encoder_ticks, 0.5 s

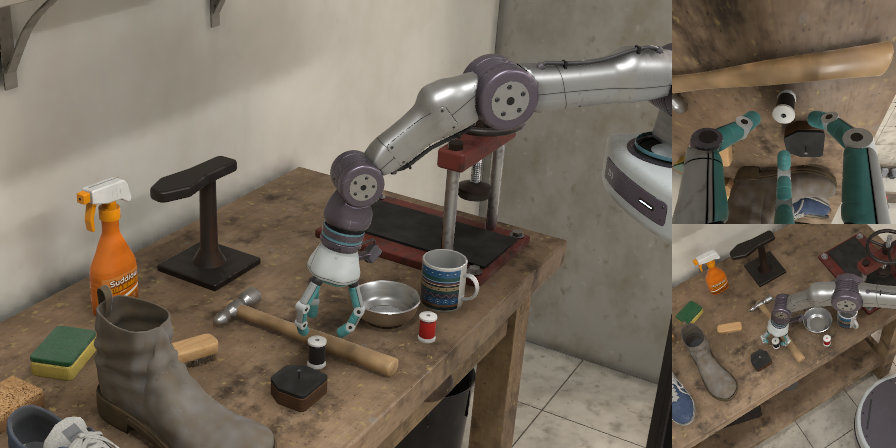R joints -2 83 46 40 -95, 601 22 75, 20 1 -98, -12 99 -2, 53, tips 0 -33 123, 29 17 123, -29 17 123. Torso joints 837. Camera 879 1308 846, -20 -88 -42, -98 21 3
2023,2991,2567,2498,972,53,0,-33,123,29,17,123,-29,17,123,837

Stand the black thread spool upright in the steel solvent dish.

2027,2986,2585,2475,955,54,0,-33,124,29,17,123,-29,17,123,837
